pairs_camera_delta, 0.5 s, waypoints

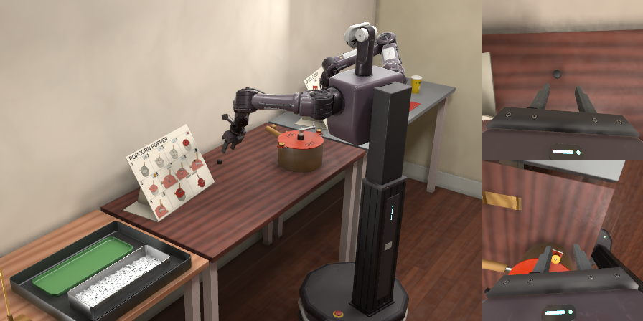R 427 -203 3168, 0 90 43, 92 17 -35, 42. L -63 -57 3089, -31 68 66, 71 -30 64, 50. Base. Camera 2146, 0 -90 -43

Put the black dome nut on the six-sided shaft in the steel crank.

R: position x=+0 y=+0 z=+0 rotation rx=+0.0 ry=+0.2 rz=+0.2 | L: position x=-19 y=+7 z=+2 rotation rx=+1.7 ry=-5.0 rz=-1.5 | base forward=+0 left=-1 turn_left=+0.0
